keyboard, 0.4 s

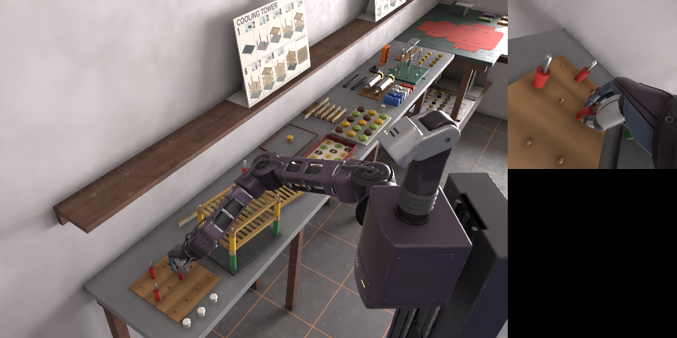R -213 1052 859, 0 100 0, -81 0 59, 13, tips 12 25 105, 20 51 106, 5 51 105, -8 34 55, -18 32 50. Base. Camera 1090, 0 61 79, 100 -1 0

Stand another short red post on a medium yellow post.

> r22 w1 q1 x13 thumb 0 1 0 index 0 -2 -1 ring 0 0 -2 little 1 1 -3
